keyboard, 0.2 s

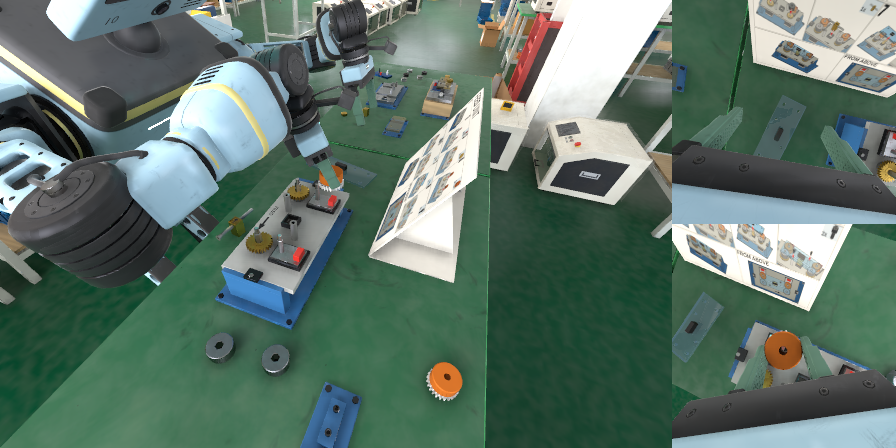R -4 342 499, 38 92 10, 25 0 -97, 46. L 91 337 788, 29 95 -11, -35 0 -94, 110. Base. Camera 533, 2 69 72, 100 -2 0

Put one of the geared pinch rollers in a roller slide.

R> a21 f5 w25 q3 x14
